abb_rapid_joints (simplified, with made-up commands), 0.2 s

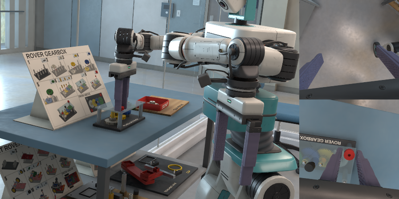R joints 80 44 -76 112 -94 100 106, 420 -181 943, 0 0 -100, 64 77 0, 34. L joints 94 -7 82 109 83 96 77, 314 516 994, 0 0 -100, 0 -100 0, 128. Torso joints 368. Base. Camera 756 1340 1351, -27 -93 -23, -96 26 8
T_ROB_R: MoveAbsJ [79.7,44.3,-75.6,111.8,-94.1,99.5,105.8], v10, fine, tool0;
T_ROB_R: g_MoveTo 33.7;
T_ROB_L: MoveAbsJ [94.1,-7.3,82.3,109.2,83.4,96.4,77.4], v10, fine, tool0;
T_ROB_L: g_MoveTo 128.0;
Set_torso [367.5];
Set_base [0.0,0.0,0.0];

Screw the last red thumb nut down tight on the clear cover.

T_ROB_R: MoveAbsJ [79.9,44.3,-75.8,111.8,-94.1,99.4,76.7], v10, fine, tool0;
Set_base [-0.2,0.0,0.0];
